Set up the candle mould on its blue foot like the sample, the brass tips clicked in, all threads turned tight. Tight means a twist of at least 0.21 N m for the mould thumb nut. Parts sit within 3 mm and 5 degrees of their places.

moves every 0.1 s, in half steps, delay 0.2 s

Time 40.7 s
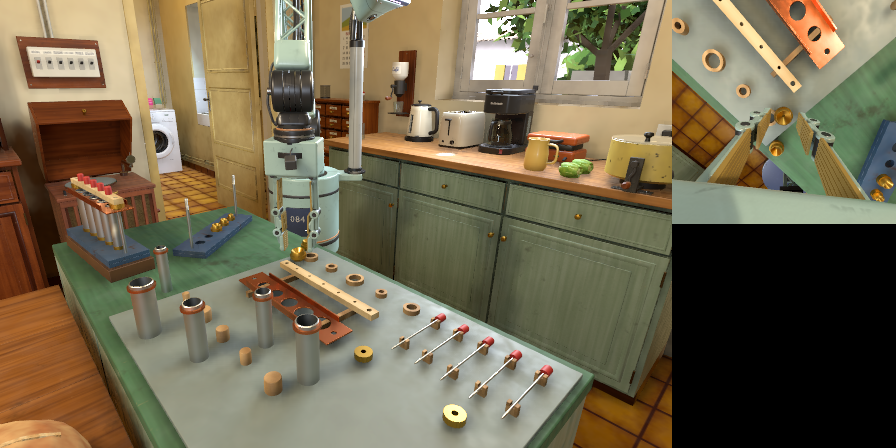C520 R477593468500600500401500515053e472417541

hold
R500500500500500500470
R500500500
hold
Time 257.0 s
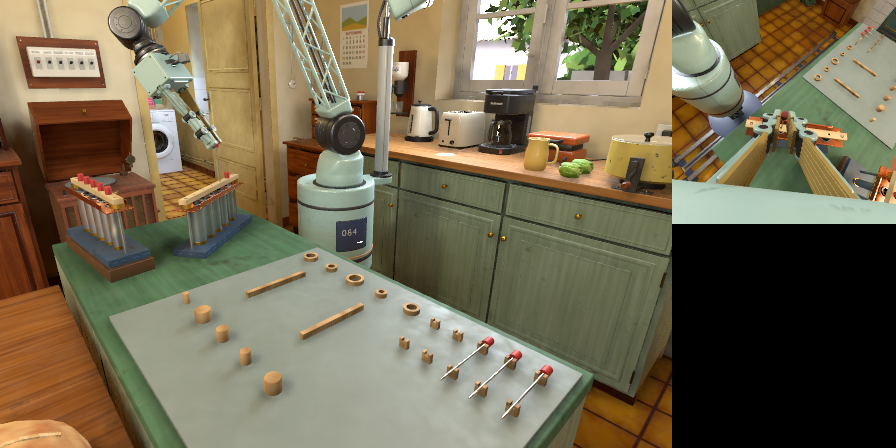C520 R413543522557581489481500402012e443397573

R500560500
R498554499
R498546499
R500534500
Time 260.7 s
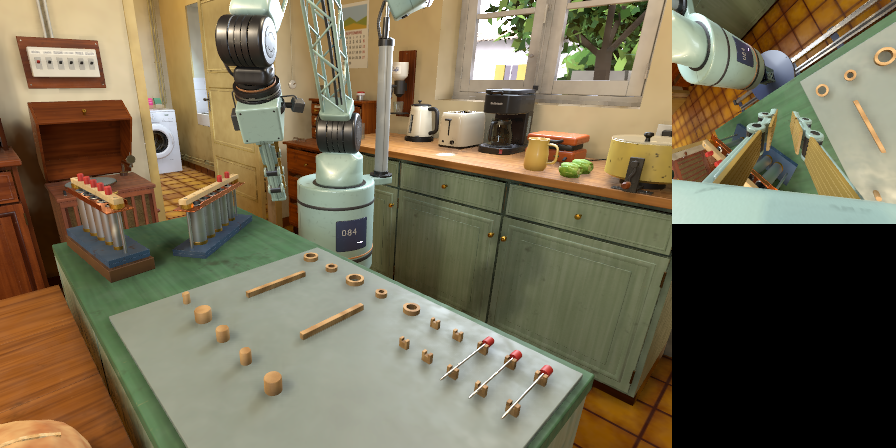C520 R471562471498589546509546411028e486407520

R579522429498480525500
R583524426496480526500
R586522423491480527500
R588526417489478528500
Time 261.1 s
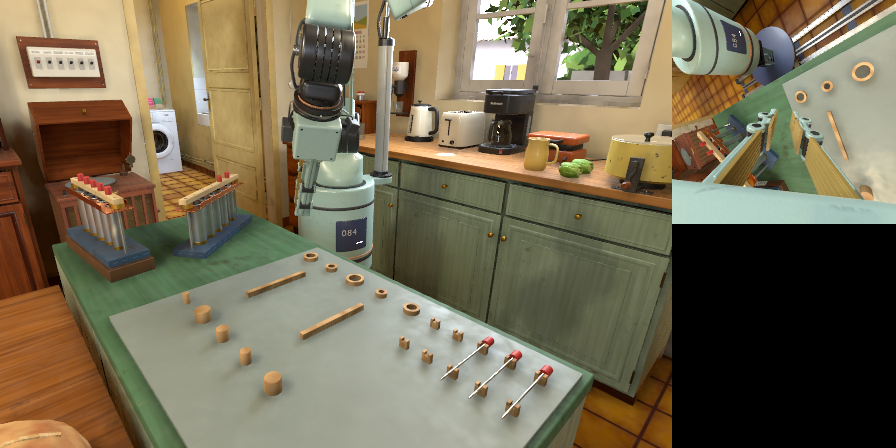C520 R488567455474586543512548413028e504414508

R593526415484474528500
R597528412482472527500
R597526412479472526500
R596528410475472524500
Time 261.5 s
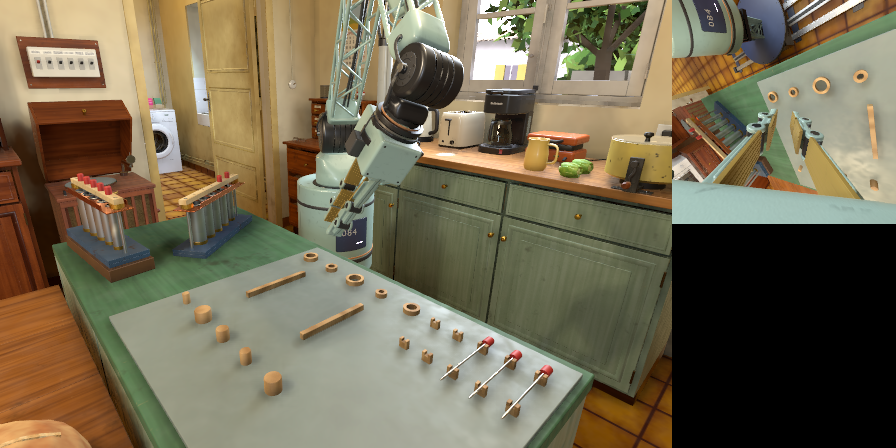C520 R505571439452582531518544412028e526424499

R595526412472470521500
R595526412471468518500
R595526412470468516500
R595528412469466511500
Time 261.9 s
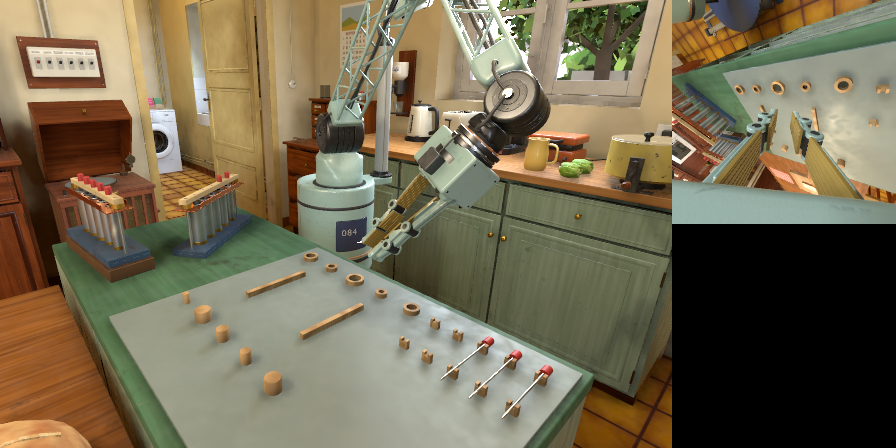C520 R526577420435576506529533410028e548433496

R594526409466466508500
R596526410465464505500
R595526412465464505500
R592526413466462503500
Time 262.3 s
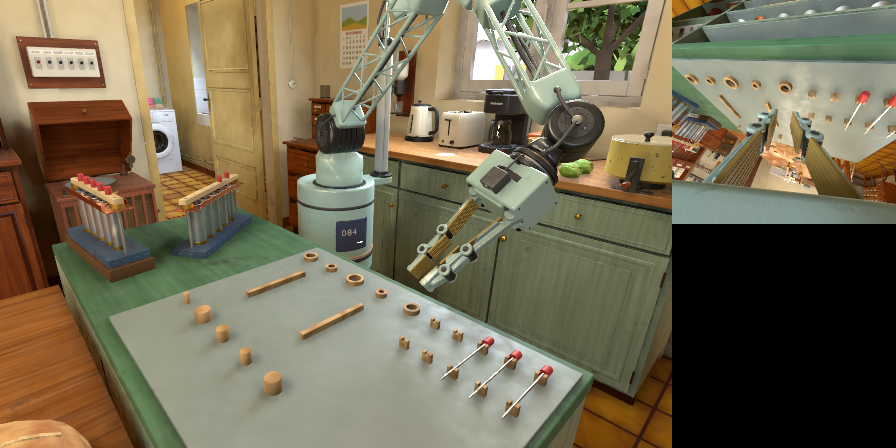C520 R546582402431568476547517413028e564442495

R579528424469466502500
R557532446476474501500
R533530468486484498500
hold
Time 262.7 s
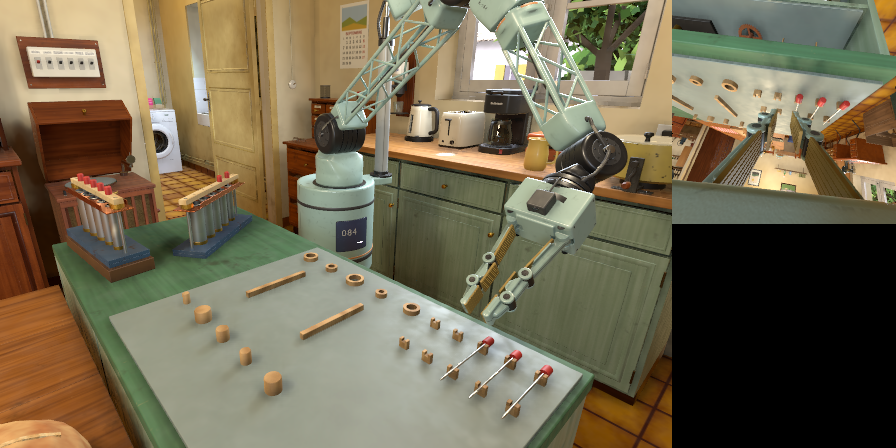C520 R564589386436559450563503423028e575450494

R497502497
hold
R498502499500498500500
hold
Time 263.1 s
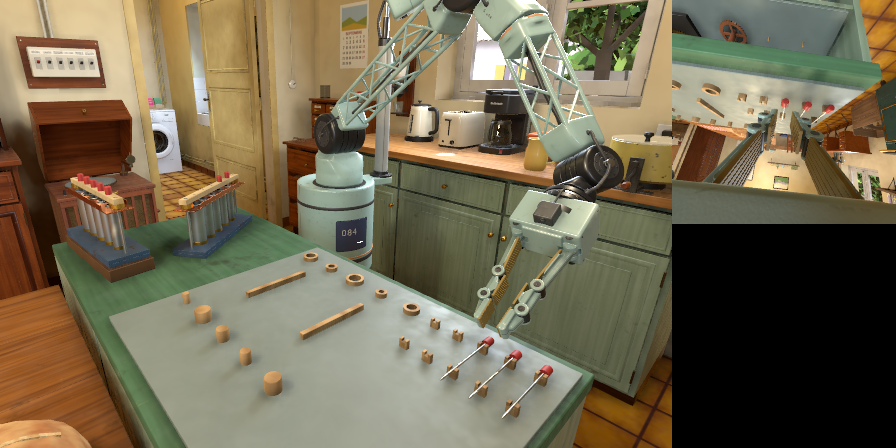C520 R565591385439558446566500425028e575451494

hold
R497514501
R499528502
R499536502
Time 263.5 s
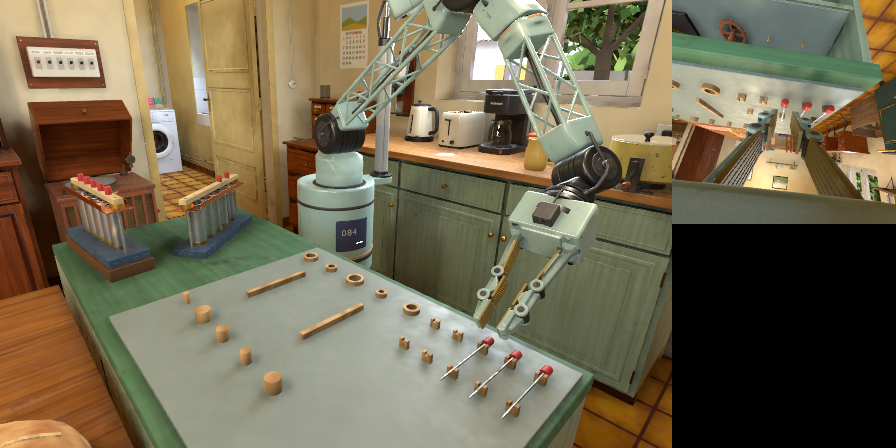C520 R565591385439557446566500425028e575452493

R501528503
R500516500
R500506500
hold
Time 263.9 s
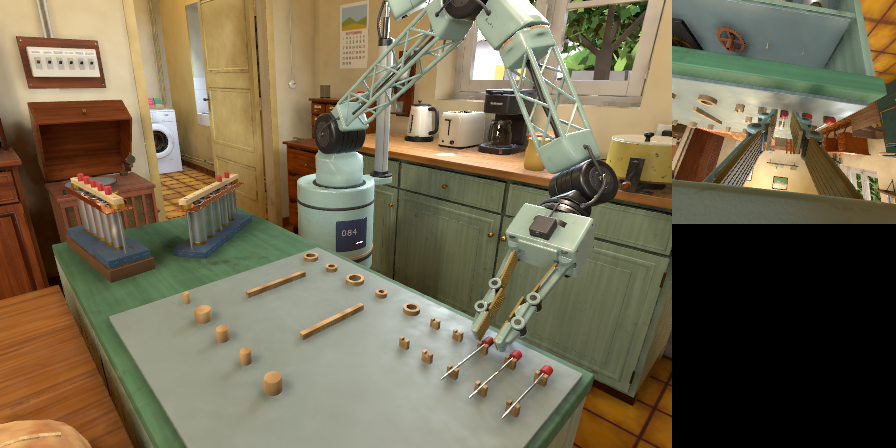C520 R565597385438557446566500425028e577456491

R500500500500500500479
hold
hold
hold
hold
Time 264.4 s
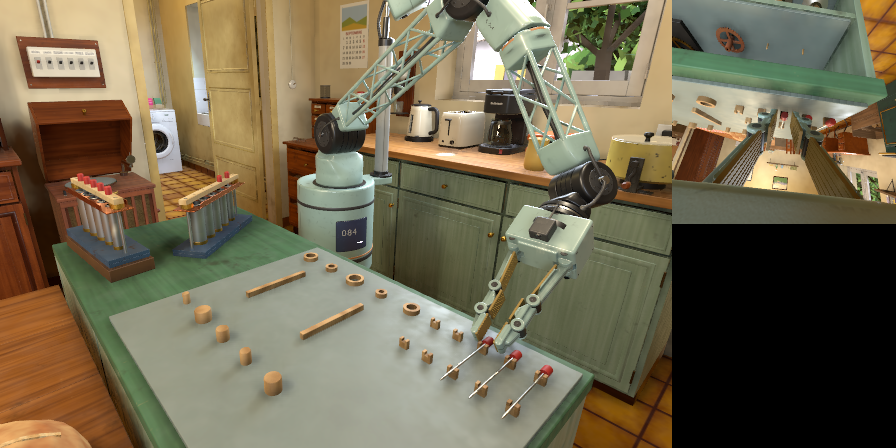C520 R565597385438557446566500425021e577456491

hold
hold
hold
R500474500
R496450505500502500500
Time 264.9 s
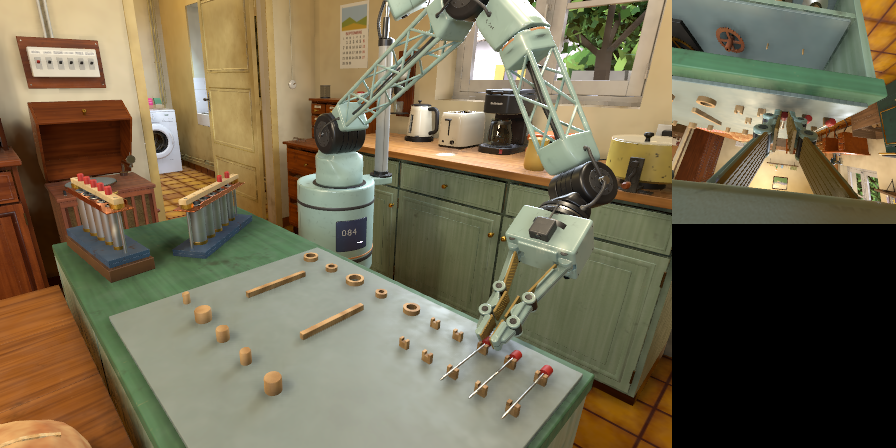C520 R565597385439557446566500425012e577456491

R472432525508510497500
R442434545517520496500
R418440563523530497500
R409450575528536496500
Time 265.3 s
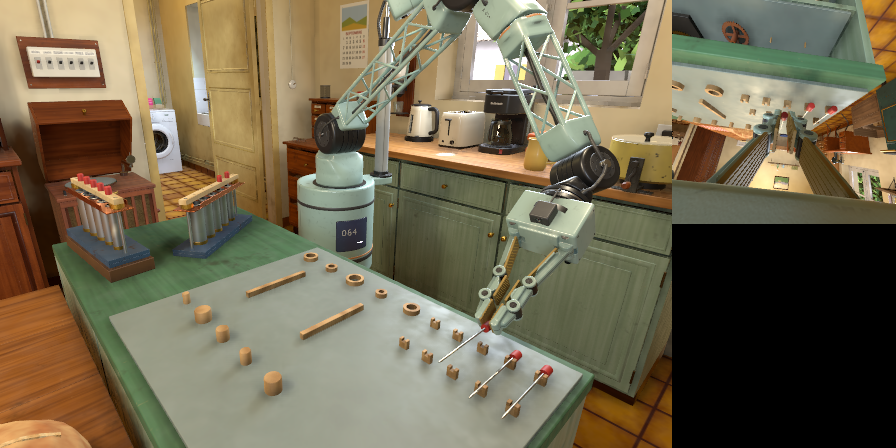C520 R561587388437559449563502423012e571446496

R403454579529538497500
R404454580530538495500
R404454580529538493500
R403456579530538491500
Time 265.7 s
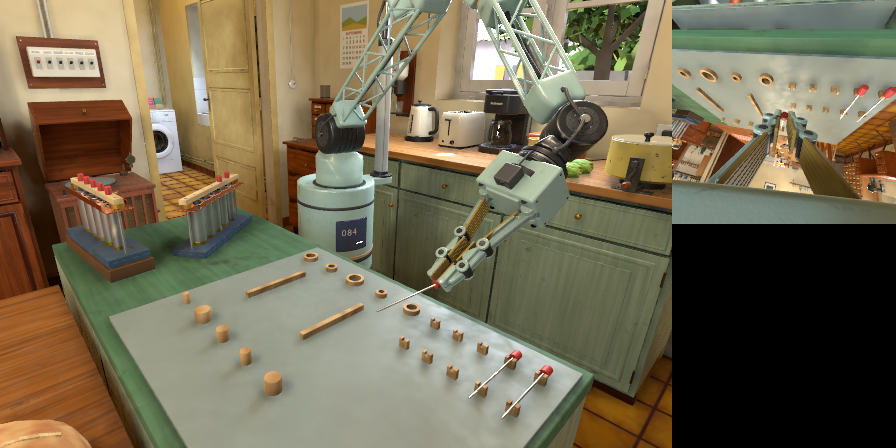C520 R542576404431569475546514412012e558435499

R402456581529536488500
R402456581528534485500
R402458581527532483500
R403460579524532479500
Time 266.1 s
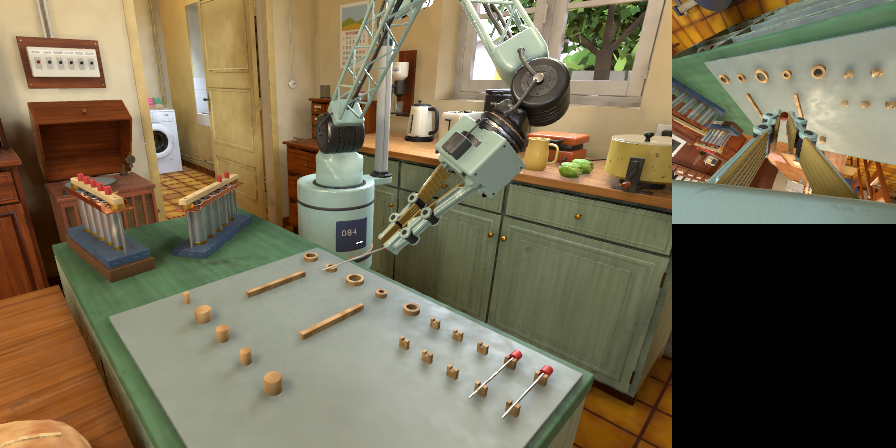C520 R522567420436576505526528407012e541426501

R402460581523530477500
R402460581520530473500
R402460581518528473500
R403460579514528471500
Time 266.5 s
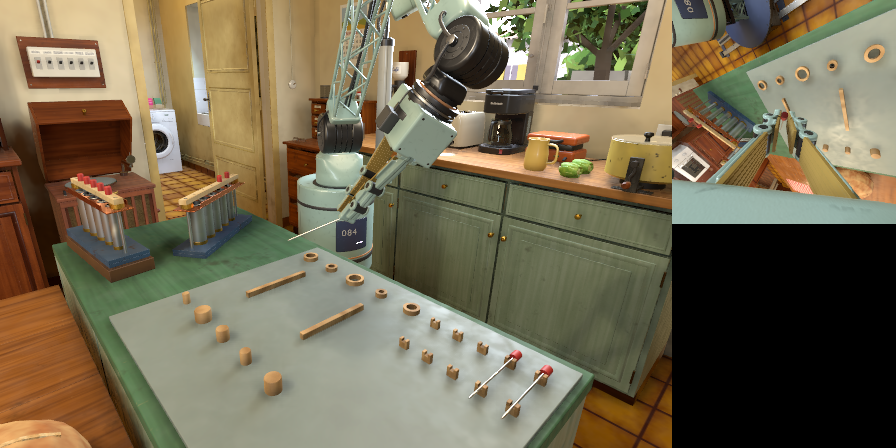C520 R502558437452583528512538408012e520416507

R405464578510526470500
R408466577508522471500
R413468570503520471500
R419470566503518473500
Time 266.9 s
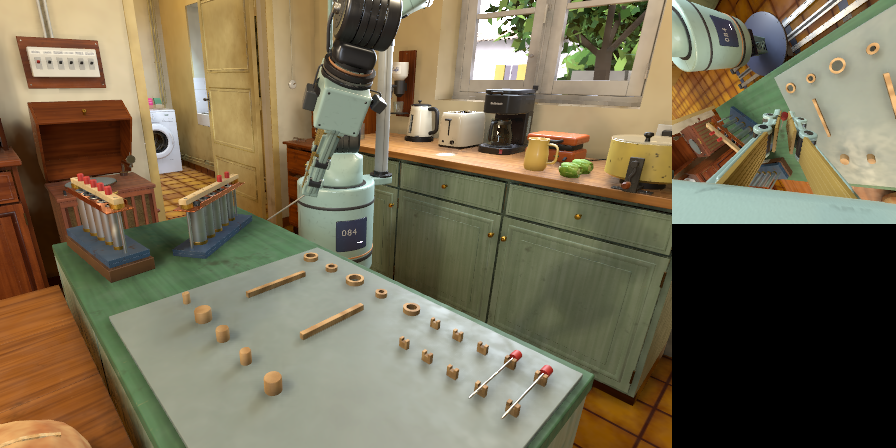C520 R482550454478589541505543410012e499408518

R421474565500518474500
R424476564497516475500
R425474562495516476500
R425476560492516477500
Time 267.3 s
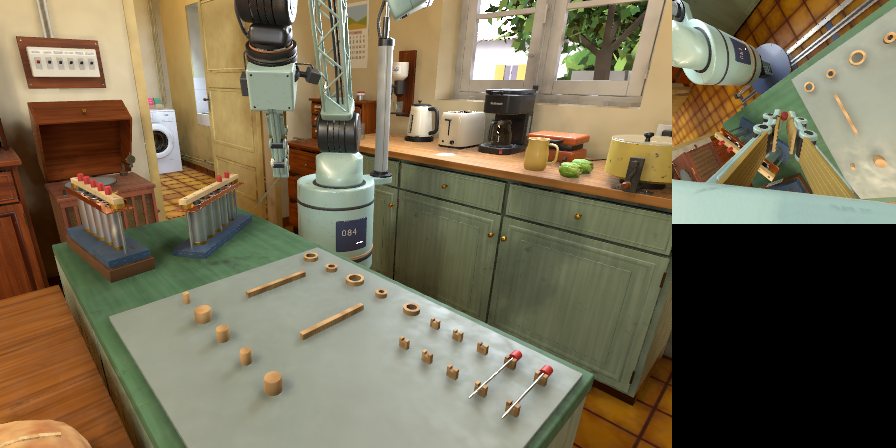C520 R463543469505591541501541409012e483402531

R427478556491514479500
R429478557491512481500
R431478556488512482500
R434480555485512483500
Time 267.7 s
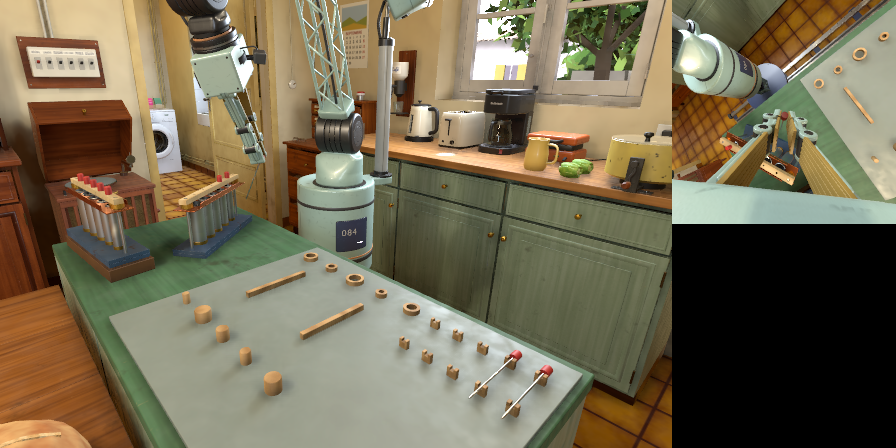C520 R450539480523591533498534406012e471398544

R432482554485510485500
R432482554485510485500
R435482553483510484500
R436482551482512486500
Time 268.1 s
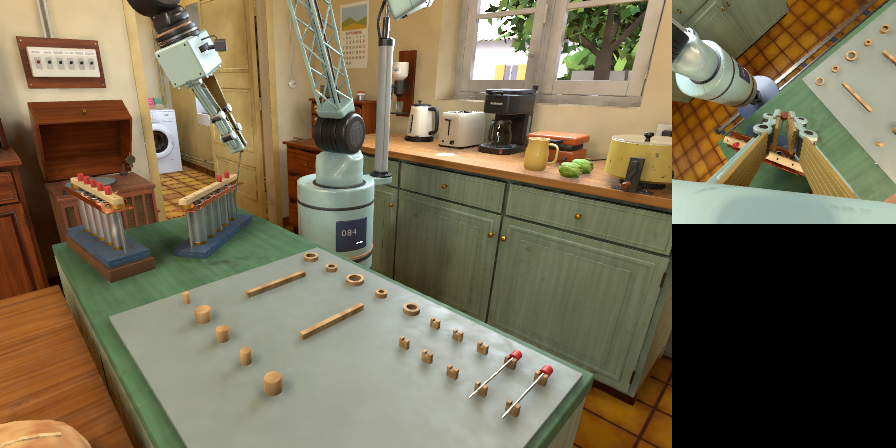C520 R435535492538590519493523403012e463395556

R436482551482512486500
R433484552482510486500
R436488551482510486500
R448496543485508489500
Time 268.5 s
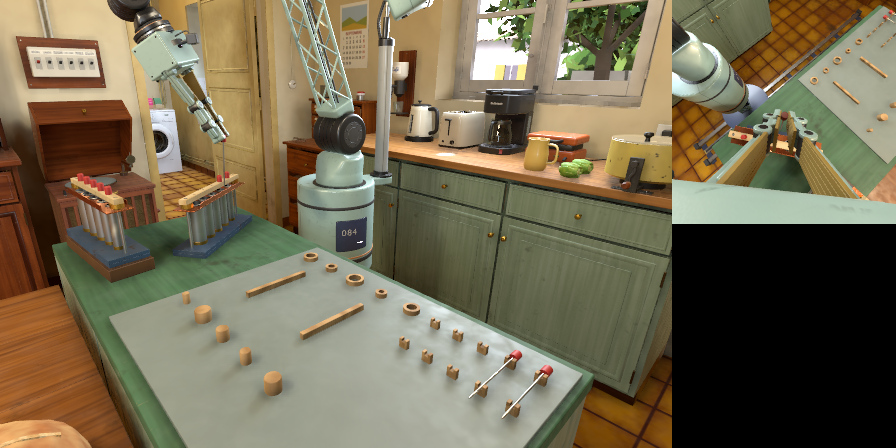C520 R421531503550587501486509401012e454394567

R461502531490506494500
R481504516497502497500
hold
R501502498
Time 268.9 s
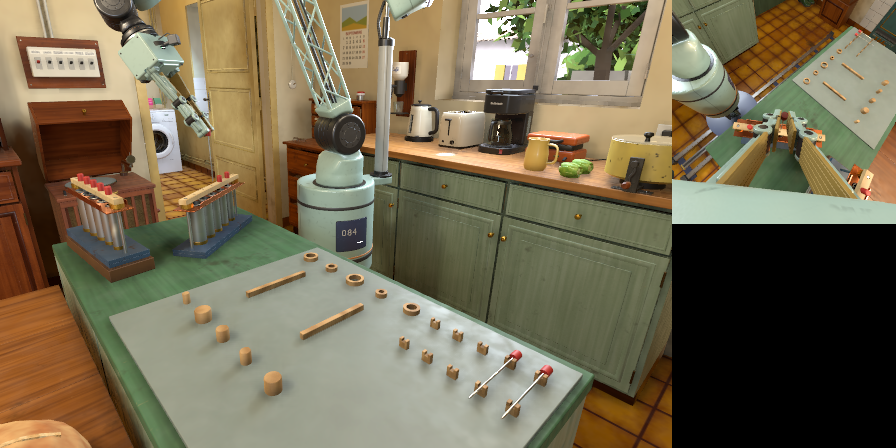C520 R411530511556582488480499402012e447396572

hold
R501502498
R501510498
R501516498
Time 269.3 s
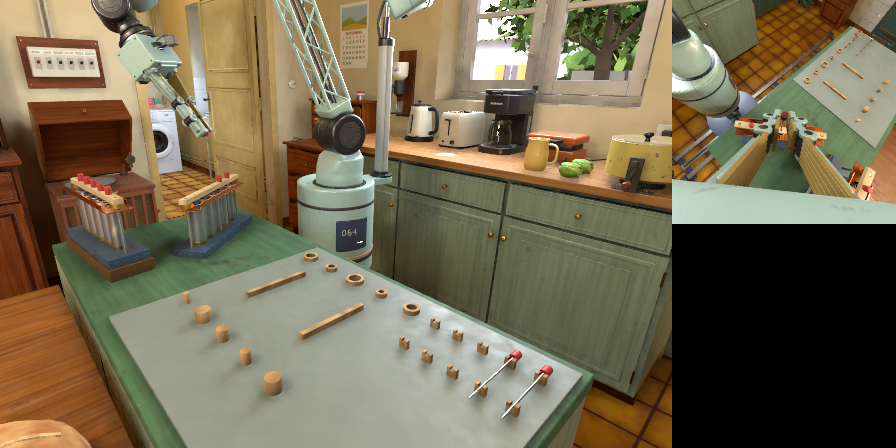C520 R411530511556582489481500402012e447396571

R501520498
R500518500
R500520500
R500518500
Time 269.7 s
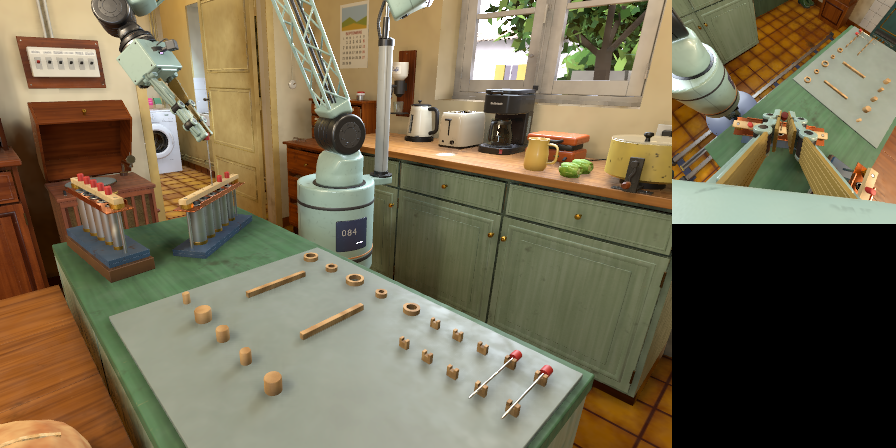C520 R411534511557582489481500402012e445397570

R500510500499500502500
hold
hold
hold
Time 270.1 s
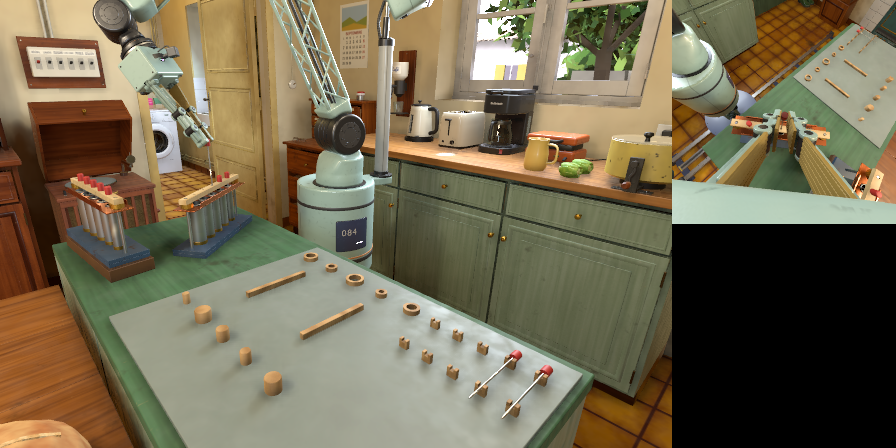C520 R411536511556582489481500402012e445397570

R500522500
R500544500
R499560497
R500562500
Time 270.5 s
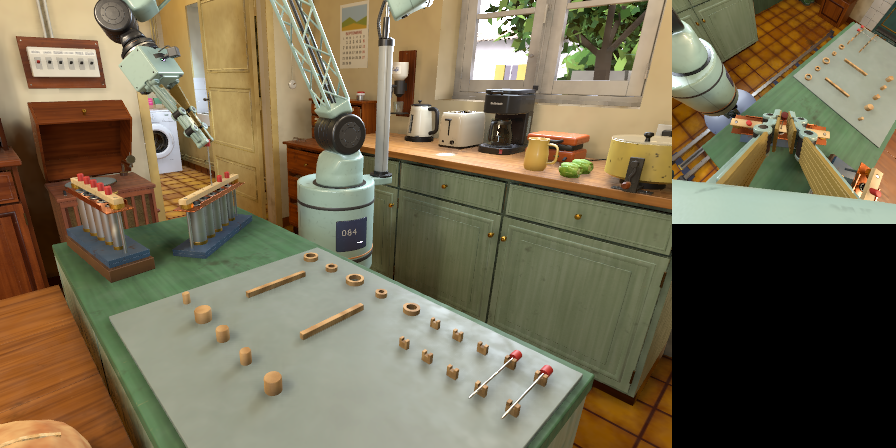C520 R411539511556582489481500402012e443398568

R500564500
R499562502
R500552500
R500544500
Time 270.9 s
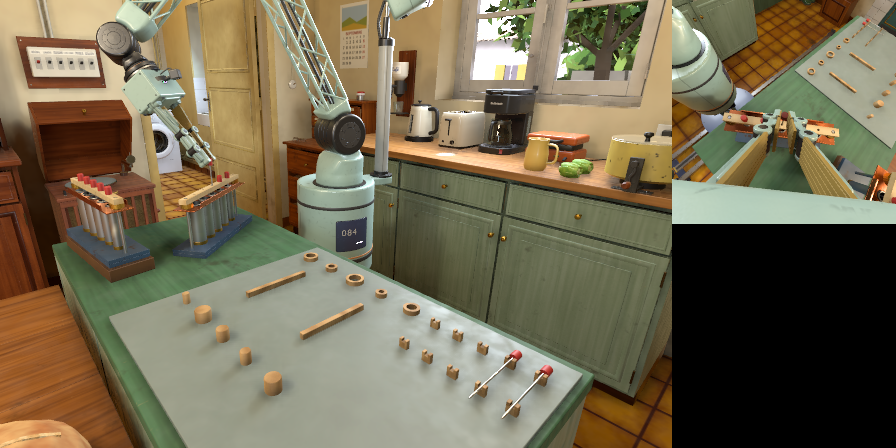C520 R411553511557581489481500402012e435403564

R500534500
R500526500
R500512500
hold
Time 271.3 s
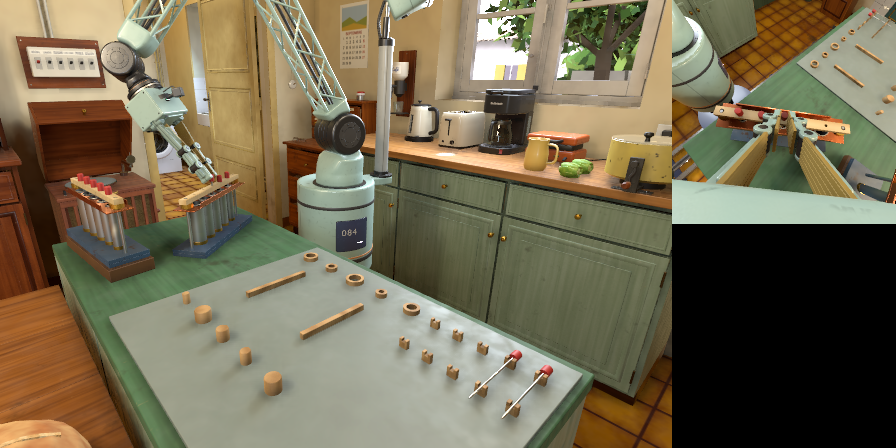C520 R411562511557582489481500402012e431405561

hold
R500500500
hold
hold
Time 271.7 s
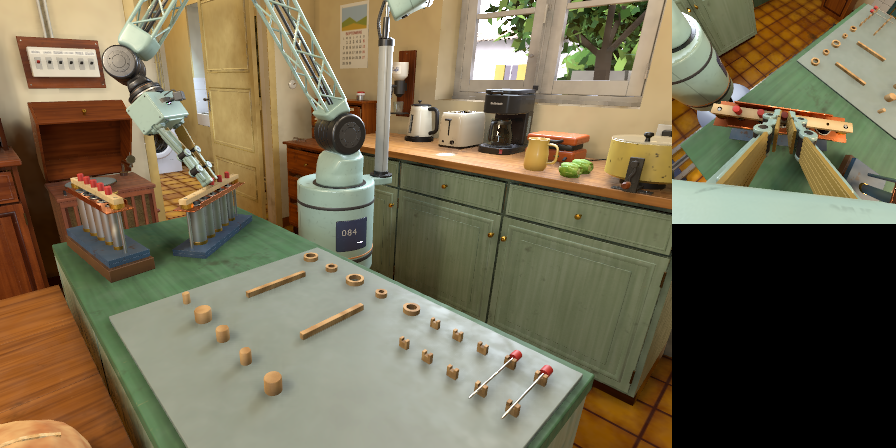C520 R411563511556582489481500402012e431405561

R500500500500500500510
hold
hold
hold
hold
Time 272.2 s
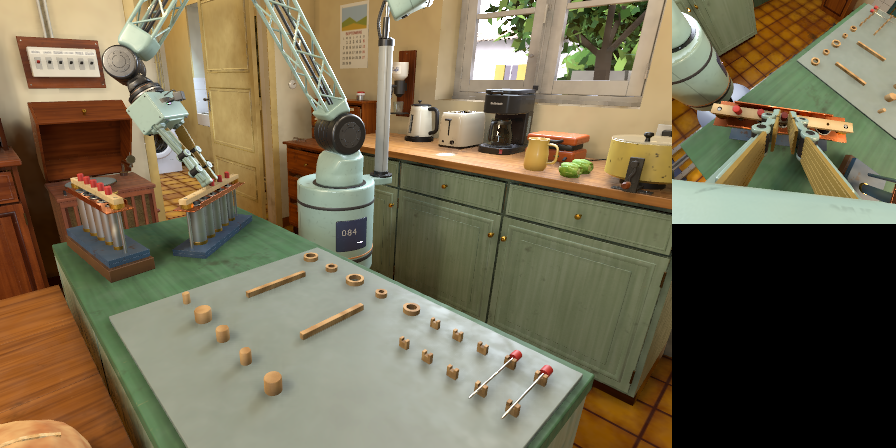C520 R411563511556582489481500402023e431405561

hold
R500474500
R503448497502500501505
R523428481507496505500
R544430462511490509500
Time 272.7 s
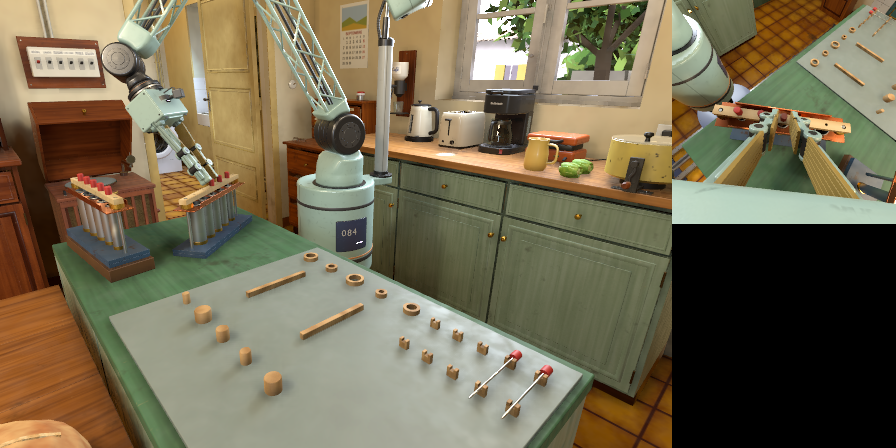C520 R412555511555583490481501402028e435403563

R564456451517486511500
R568490446519484512500
R569510442519484512500
R571510443519486512500
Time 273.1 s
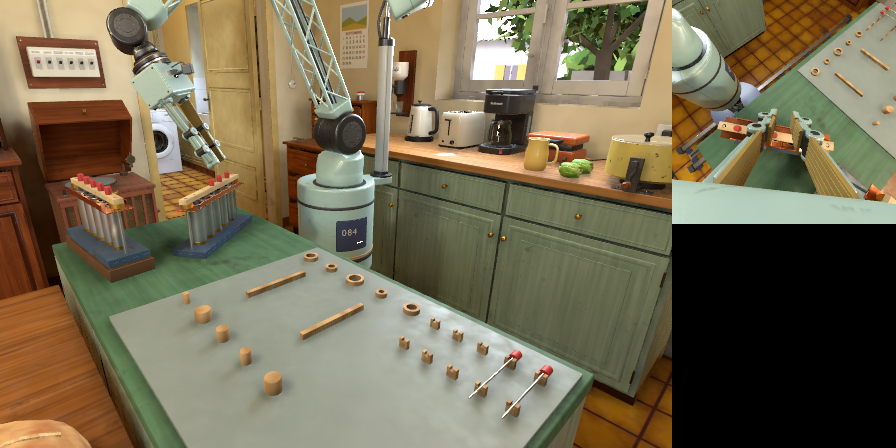C520 R423548501548587503489510401028e450398559

R571510443516486513500
R569512442516486513500
R571510443514486514500
R569512442514486514500
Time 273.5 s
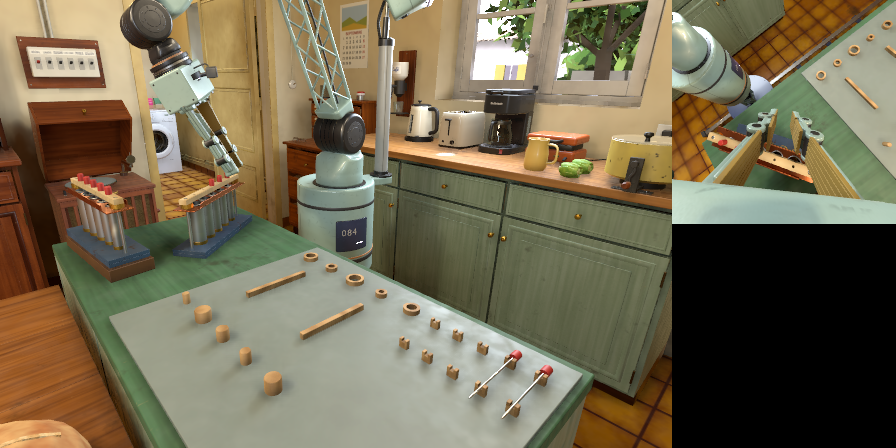C520 R438550489537590521498523403028e460399546

R571512443513486516500
R571514438510486517500
R575514440508486518500
R575516438508486518500
